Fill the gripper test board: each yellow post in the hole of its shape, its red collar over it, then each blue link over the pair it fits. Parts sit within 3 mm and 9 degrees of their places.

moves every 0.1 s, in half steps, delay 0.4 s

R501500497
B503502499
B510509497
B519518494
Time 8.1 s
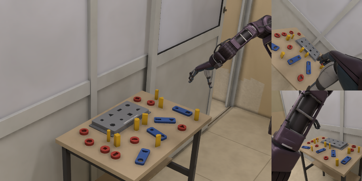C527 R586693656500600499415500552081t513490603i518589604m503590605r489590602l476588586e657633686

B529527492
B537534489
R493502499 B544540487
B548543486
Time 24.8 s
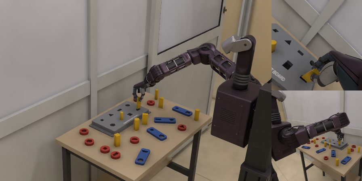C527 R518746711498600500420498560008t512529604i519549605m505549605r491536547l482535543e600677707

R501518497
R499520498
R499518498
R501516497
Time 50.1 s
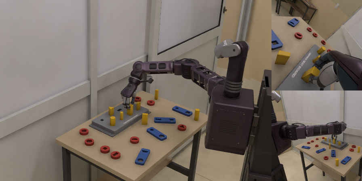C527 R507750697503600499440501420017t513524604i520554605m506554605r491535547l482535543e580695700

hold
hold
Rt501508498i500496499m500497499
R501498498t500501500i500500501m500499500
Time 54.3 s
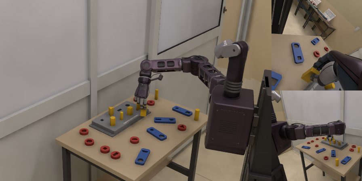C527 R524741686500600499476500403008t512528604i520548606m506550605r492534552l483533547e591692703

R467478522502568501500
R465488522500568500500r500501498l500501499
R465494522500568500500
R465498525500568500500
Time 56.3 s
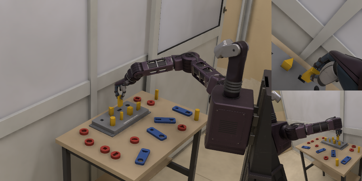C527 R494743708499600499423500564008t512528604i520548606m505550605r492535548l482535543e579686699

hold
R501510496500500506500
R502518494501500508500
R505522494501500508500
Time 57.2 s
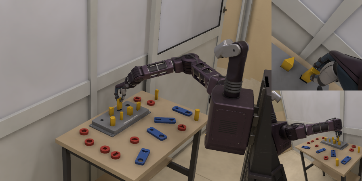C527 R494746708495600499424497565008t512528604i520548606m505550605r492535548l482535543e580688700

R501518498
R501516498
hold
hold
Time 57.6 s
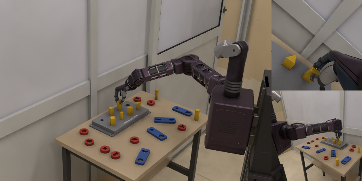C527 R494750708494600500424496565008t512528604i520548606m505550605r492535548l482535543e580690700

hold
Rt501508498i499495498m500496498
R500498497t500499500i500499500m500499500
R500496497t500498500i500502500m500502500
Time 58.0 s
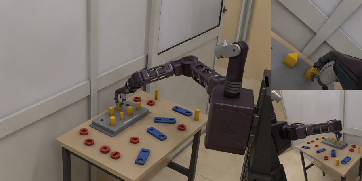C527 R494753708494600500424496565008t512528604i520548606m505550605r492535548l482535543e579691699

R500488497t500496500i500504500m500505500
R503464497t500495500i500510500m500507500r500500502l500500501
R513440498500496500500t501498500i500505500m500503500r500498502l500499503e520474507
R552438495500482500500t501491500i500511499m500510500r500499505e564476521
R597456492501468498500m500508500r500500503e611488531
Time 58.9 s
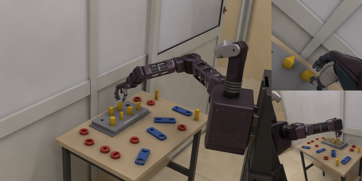C527 R496744708494600500422496562024t512521605i520557606m505557605r492533551l482534546e584687701

R652502487500448497500e660536470
R652502487501448496500e650540456
R652502487500446497500r500501501e641544443
R654504489501446496500e630538434
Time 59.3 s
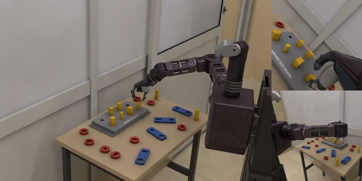C527 R522742706496600499407496537036t513515605i520564605m505564605r492533554l482533549e612690705

R654504489500446497500e614534427
R651504489501448496500e601528424
R645504489500448497500e586516426
R638508488500452497500e575482433
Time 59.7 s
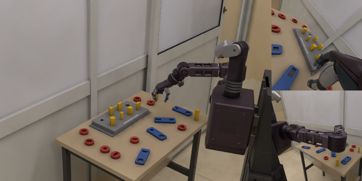C527 R550742704498600499400498505037t513515605i520564605m505564605r492533555l482533550e641697698

R616514490500460497500e555460450
R586516493500470497500e539452465
R547512498500482497500e515470486
R518506500e507484495
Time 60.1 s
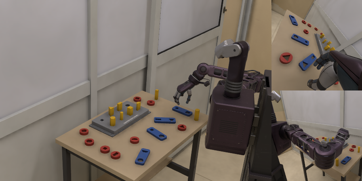C527 R578743702499600500404499472037t513515605i520564605m505564605r492534556l482533550e660703683

hold
hold
hold
R492514501
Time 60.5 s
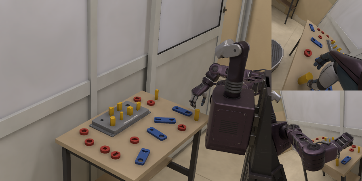C527 R596745700499600500412499452037t513515605i520564605m505564605r492534556l482533550e669696676

R489530504t500502500m500499500
R489540504501502498500t500506499i500498500m500497499r500500499l500500499
R493540502t500505500i500496500m500495500r500499500l501500500
R498530499t500505500i500495500m500495500l501500500
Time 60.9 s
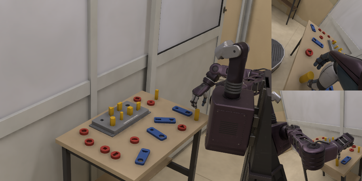C527 R597746701500600500412500452037t513515605i520564605m505564605r492534556l482533550e668695676

R498518499t500503500i500496500m500496500l500500501
R498508499t500504500i500496500m500495500
Rt500504500i500496500m500495500r500501500
Rt500504500i500496500m500495500
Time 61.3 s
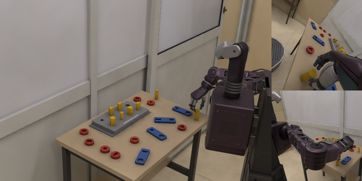C527 R595752701500600500412500453030t513519604i520562605m505561605r492534555l482533550e667697677

Rt500499500i500496500m501500500
Ri500495500m500501500
Rt500507499i499499500m500497499l500500499
Rt501514497i499498499m500494498r500500497l500500498
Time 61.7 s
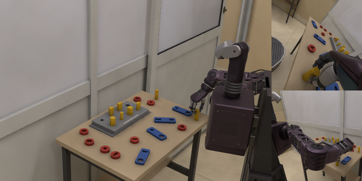C527 R595754701500600500412501453021t513523605i520557605m505555605r492533556l482533551e667697678

R496500499t501511497m500495498l501500498
Rt501510497i499496498l501500498
Rt501510497i499495498m499494498r500500498l501500498
Rr500500498l500500498
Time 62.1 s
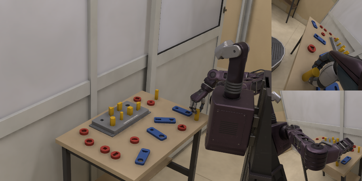C527 R595754701500600500412501453020t512522605i520554606m505554605r492534556l482533550e667697678

Rt501511497m500494498r500500498l500500498
Rr500500498l500500498
R493486499
R486462501500504500500i500495499r500500498l500501498
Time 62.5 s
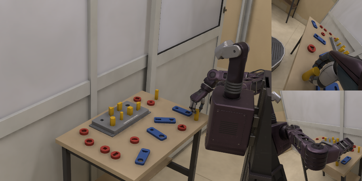C527 R595754701500600500412501453018t513524604i520555605m505554605r492534552l483533548e667697678

R459444507500514500500r499500498
R420442515500528500500
R385450522500540500500t501512497i499494499r500501499l500501499
R366460526502548501500r500501499
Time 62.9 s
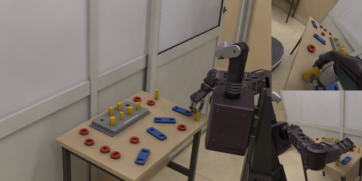C527 R595754702500600500412501453018t513524604i520555605m505554605r492534550l482533545e667697678

R361466527502550501500t501514496i499494498m500493497r500501499l500501499e418486566
R356468528503552503500i499493498r500501499e407492567
R356468528503552503500
R359468527503550503500m499493497r500501499
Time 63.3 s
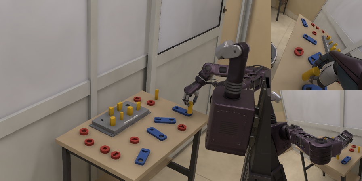C527 R583744704501600500406501466017t513524604i520555605m505554605r492534548l482534544e661693684

R359468527503550503500
R357466529503552503500
R357472529503552503500
R357480529503552503500
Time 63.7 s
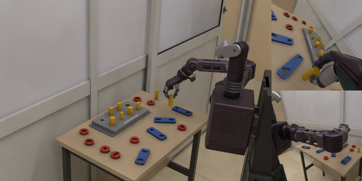C527 R557738710501600500400501498017t513524604i520555605m506553605r492535547l482535543e644690696

R366506526504550501500
R381538523503544500500e371510496
R406562519503536500500e396510488
R437564514504524501500e426512488
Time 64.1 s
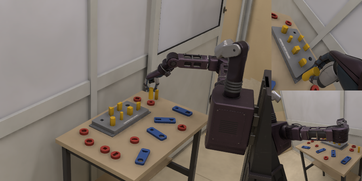C527 R531732716500600501405500530017t513524604i520555605m505553605r492536547l482535543e620690704

R465548506504514501500e455518490
R486526504e483512495
hold
hold
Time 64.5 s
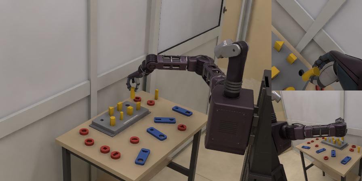C527 R508737720501600501417500555017t513524604i520555605m505553605r492536547l482535543e596692704

hold
hold
hold
hold
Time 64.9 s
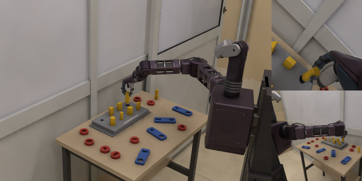C527 R504744722500600502420499560017t513524604i520555605m505553605r492536547l482535543e590694703

R503496497
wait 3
R503512500497502503500
R504522501495502503500
R504526501
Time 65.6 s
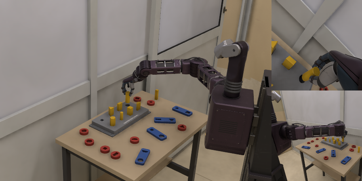C527 R504743722500600502420499560017t513524604i520555605m505553605r492536547l482535543e590694703

R503518500
R503514497
R501514496
R500516497
R500520497
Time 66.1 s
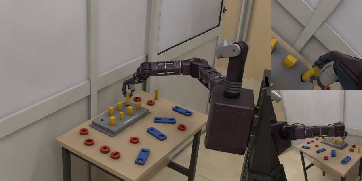C527 R504747722499600500421499561017t513524604i520555605m505553605r492536547l482535543e591695703

R501520498
R501516498
R501508498
hold
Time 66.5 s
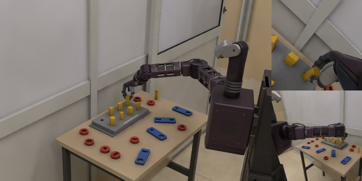C527 R504750722499600500421499561017t513524604i520555605m505553605r492536547l482535543e591696703

hold
Rt500507498i499496499m500497499
R501498498t500499500i500499500m500499500
R501496498t500498500i500502500m500502500
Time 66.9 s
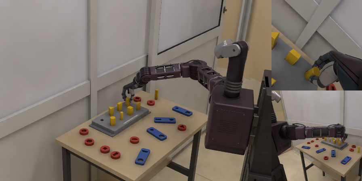C527 R504753722499600500421499561017t513524604i520555605m505553605r492536547l482535543e590697703

R501490498t500496500i500504500m500504500
R500468497t500494500i500507500m500508500r500500501l500500501
R506446502t500498500i500503500m500504500
R531440522500496500500r500498505l500498504
R563454547500494500500i500498500r500499504l500499503
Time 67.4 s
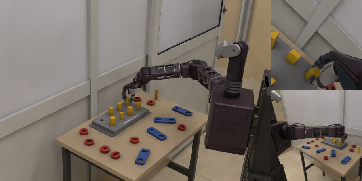C527 R505753722499600500421499561021t513522605i520556605m505555605r492536547l482535543e590697703

R590474571500492500500r500499506l501499505
R600490580500492500500
R606500585500490497500r500499503l501499502
R606502585498490499500l500500501
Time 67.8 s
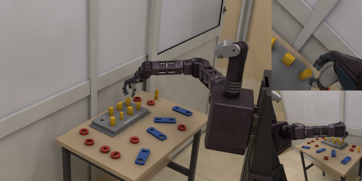C527 R508744724499600500420499560028t513519604i520560605m505560605r492535550l482534545e593695703

R604506581500492500500r500500501l500500501
R595508573500492500500l500500501
R578512560501494498500
R557514545
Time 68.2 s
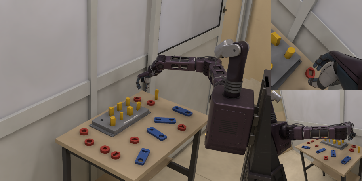C527 R526742740499600500417500555027t513519604i520559605m505560605r492534555l482533549e608693705

R531512525501498498500
hold
hold
hold
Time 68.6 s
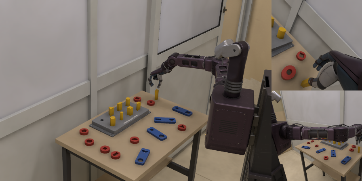C527 R543744753499600500414500551027t513519604i520559605m505560605r492534555l482533550e618692704

hold
hold
hold
R498500496
hold
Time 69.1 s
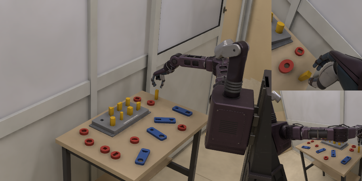C527 R546746755500600500414500551027t513519604i520559605m505560605r492534555l482533550e619692704

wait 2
R497514497500498500500
R494528498t500501500
R495538496t500506499i499497500m500498500l500500499
R497536497500498500500t500505500i500495500m500496500l500499500
R500528497t500504500i500495500m500496500l500499500
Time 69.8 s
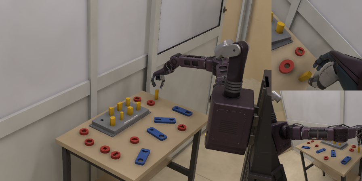C527 R545746755500600500414500551027t513519604i520559605m505560605r492534555l482533550e619692704

R500516497t500503500i500495500m500496500l500500501
R500506497t500503500i500495500m500496500l500501500
Rt500503500i500495500m500496500
Rt500501500m500495500
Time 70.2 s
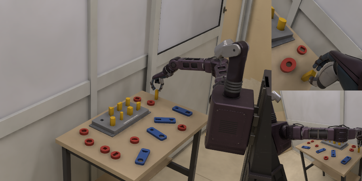C527 R545752755500600500413500550021t513523604i520556605m505558605r492534555l482533550e617693704

Rt500499500i500500499m500495500
Rt500501500i500499500m500499500
R497486495t501508498i499496499m500499499
R492462488t501514496i499493498m500497498r500500497l500500498
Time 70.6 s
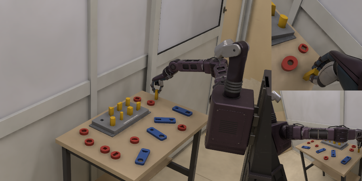C527 R545754755500600500413500549013t513526604i520551606m505553605r492534555l482533550e616694705

R474442469500502500500t501512497l501500498
R447436442500504500500m500495498
R421440417500506500500r500500498l501500498
R409448404500508500500t502512497i498493498r500500498
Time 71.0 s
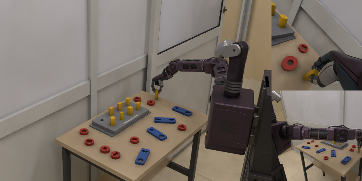C527 R545754755500600500413500549012t513525605i520550606m505551605r492534555l482533550e616694705

R404452400500508500500t502514496m500494498r500500498l500500498e448496505
R403452399500508500500t502515495i498492497m500493497r500500498l500500498
R404456400500506500500i498491497r500500498
R406464398500506500500r500500498l500500498
